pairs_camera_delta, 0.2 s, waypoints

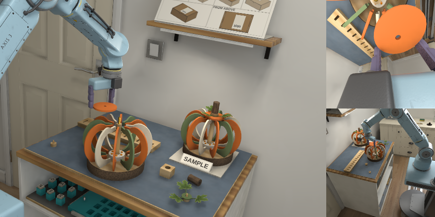R -188 -26 1123, -12 93 34, -72 16 -68, 69. Base. Camera 610, 12 -93 -34

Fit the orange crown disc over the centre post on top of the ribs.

position x=+39 y=+15 z=-11 rotation rx=+0.2 ry=-2.2 rz=-0.8 grip=-8 | base forward=+0 left=+0 turn_left=+0.0
